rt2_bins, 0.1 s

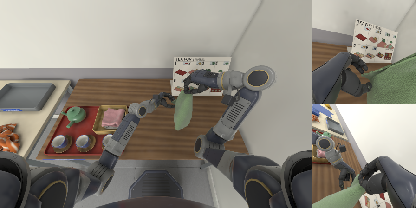R 446 -143 382, 20 25 -95, 59 74 32, 0, tips 17 45 122, 24 52 124, 5 56 124, -10 43 56, -22 42 51. L 513 -98 206, 1 -84 -54, -100 0 0, 32, tips 15 -23 124, 24 -71 125, 6 -70 125, -10 -40 67, -21 -39 59. Base. Head 0 54. Camera 106 -1 765, 58 0 -82, 0 -100 0

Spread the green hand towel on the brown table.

0 128 128 128 128 128 128 255 128 128 128 128 128 128 128 128 128 128 128 128 128 128 128 128 128 128 128 128 128 169 128 128 128 128 128 128 128 128 128 128 128 128 128 128 128 128 128 128 128 128
